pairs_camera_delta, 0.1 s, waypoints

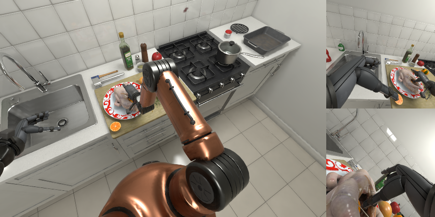R -217 -102 893, -38 -2 92, -44 -87 -20, 59, tips 12 -10 103, 13 88 104, 5 36 62, -8 34 55. L -402 45 529, 59 -21 78, 74 52 -42, 81, tips 13 10 103, 18 -89 104, 3 -89 105, -11 -90 102. Camera 827, 0 -55 -84

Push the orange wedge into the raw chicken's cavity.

R: position x=+0 y=+0 z=+0 rotation rx=+0.3 ry=-0.2 rz=+0.1 grip=-1 thumb thumb_x=+0 thumb_y=+1 thumb_z=+0 index index_x=-1 index_y=+0 index_z=+0 middle middle_x=+0 middle_y=+0 middle_z=+0 ring ring_x=+0 ring_y=+0 ring_z=+0 | L: position x=+0 y=+0 z=+0
